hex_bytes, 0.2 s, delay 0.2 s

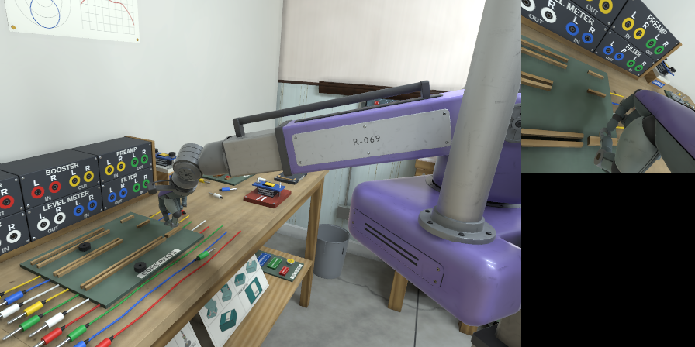R -218 423 797, 0 100 0, -56 0 83, 0, tips 18 35 104, 19 59 104, 7 32 71, -8 28 65, -17 31 58. Base. Camera 466, 2 32 95, 100 -5 0

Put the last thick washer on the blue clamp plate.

6FE8356C2812815928FFF800800800800800800800800800800800800800800800800800800
